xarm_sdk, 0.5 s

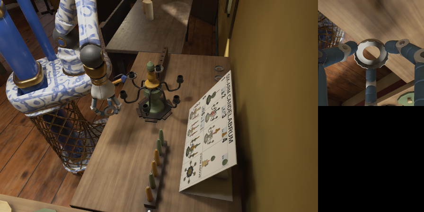R 130 -369 930, 0 -1 -100, -33 -94 1, 47, tips 0 -31 146, 28 16 146, -27 16 146. Base. Camera 111 -998 1551, 24 64 -72, 91 -40 -5
arm.set_servo_cartesian([129.9, -369.2, 930.4, 179.5, -0.1, -19.5])
arm.set_gripper_position(280)
arm.move_thumb(0.0, -30.8, 145.9)
arm.move_index(27.6, 15.8, 145.5)
arm.move_middle(-27.3, 16.0, 145.7)
base.move(0.0, 0.0, 0.0)

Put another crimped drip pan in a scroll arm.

arm.set_servo_cartesian([178.4, -297.0, 952.0, 180.0, 0.0, -19.5])
arm.set_gripper_position(194)
arm.move_thumb(0.0, -21.3, 142.4)
arm.move_index(15.5, 8.9, 141.1)
arm.move_middle(-15.4, 9.0, 141.3)
